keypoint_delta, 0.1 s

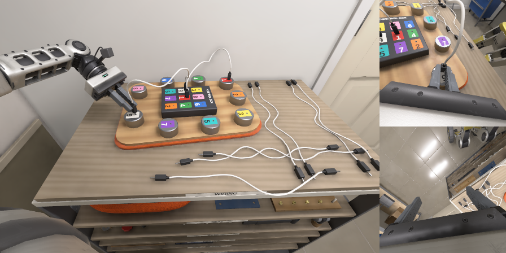R 475 133 22, 0 100 0, -90 0 44, 110. L -182 323 434, 70 62 -37, -47 0 -88, 12. Base. Head 26 43. Camera 425, 0 69 73, 100 0 0

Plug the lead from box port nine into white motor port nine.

R500500500 L500503500506500511495500490 B500500500
